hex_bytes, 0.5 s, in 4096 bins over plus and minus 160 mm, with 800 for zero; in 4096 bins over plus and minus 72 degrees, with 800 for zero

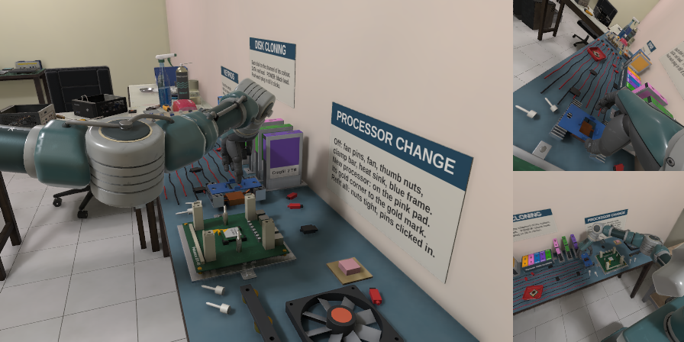R -60 348 836, 0 100 3, -33 -3 94, 59, tips 15 10 124, 23 83 126, 6 84 125, -10 40 66, -21 39 59. Base. Camera 429, 0 38 92, 100 1 0

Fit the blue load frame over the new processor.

7F67ED91C800800800615800800800800800800800800800800800800800800800800800800
